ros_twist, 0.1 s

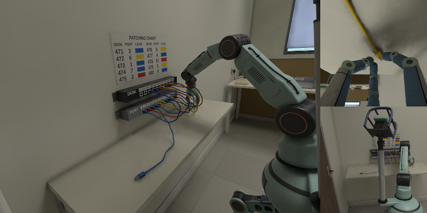R 518 -324 36, -1 -46 -89, 87 -45 22, 15, tips 0 -9 146, 26 15 147, -7 4 147. Base. Camera 42 728 413, 57 -75 -33, -80 -59 -6

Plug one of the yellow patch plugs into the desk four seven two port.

twist: {linear: {x: -0.011, y: -0.003, z: -0.047}, angular: {x: 0.00, y: 0.00, z: 0.00}}
gripper: {position: 0.015}
thumb: {thumb_x: 0.000, thumb_y: 0.000, thumb_z: 0.000}
index: {index_x: 0.000, index_y: 0.000, index_z: 0.000}
middle: {middle_x: 0.000, middle_y: 0.000, middle_z: 0.000}
cmd_vel: {linear: {x: 0.000, y: 0.000}, angular: {z: 0.00}}
